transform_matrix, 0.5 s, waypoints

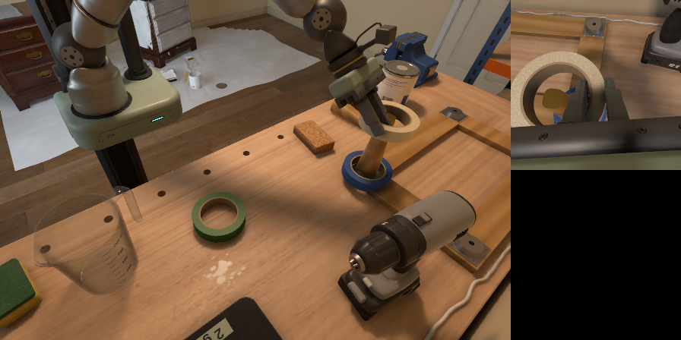R 675 379 187, 71 15 -68, 20 -98 0, 20. Camera 884 -94 519, -55 44 -71, 60 80 3
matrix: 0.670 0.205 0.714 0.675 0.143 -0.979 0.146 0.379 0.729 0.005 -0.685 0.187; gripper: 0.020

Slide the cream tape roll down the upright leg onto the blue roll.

matrix: 0.670 0.204 0.714 0.674 0.142 -0.979 0.147 0.378 0.729 0.003 -0.685 0.086; gripper: 0.000
